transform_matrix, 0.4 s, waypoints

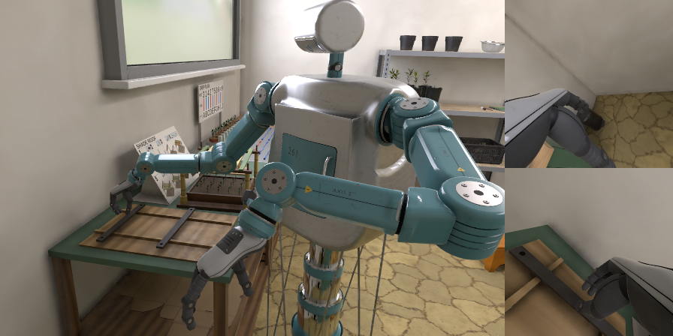R 430 -632 864, 0 0 -100, 68 -74 0, 21, tips 15 29 125, 21 65 126, 4 65 126. L 515 211 1052, 0 0 -100, -100 0 0, 96, tips 15 12 123, 21 -106 124, 4 -106 125. Base. Camera 770 628 1456, -57 -76 -32, -80 60 3
right matrix: 0.738 0.675 -0.001 0.430 0.675 -0.738 -0.003 -0.632 -0.003 0.002 -1.000 0.864; gripper: 0.021; thumb: 0.015 0.029 0.125; index: 0.021 0.065 0.126; middle: 0.004 0.065 0.126
left matrix: 0.000 -1.000 0.000 0.515 -1.000 0.000 0.000 0.211 0.000 0.000 -1.000 1.052; gripper: 0.096; thumb: 0.015 0.012 0.123; index: 0.021 -0.106 0.124; middle: 0.004 -0.106 0.125
base: 0.000 0.000 0.000

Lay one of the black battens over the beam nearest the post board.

right matrix: 0.738 0.675 0.002 0.430 0.675 -0.738 -0.004 -0.632 -0.001 0.004 -1.000 0.855; thumb: 0.015 0.027 0.125; index: 0.021 0.066 0.126; middle: 0.004 0.066 0.126
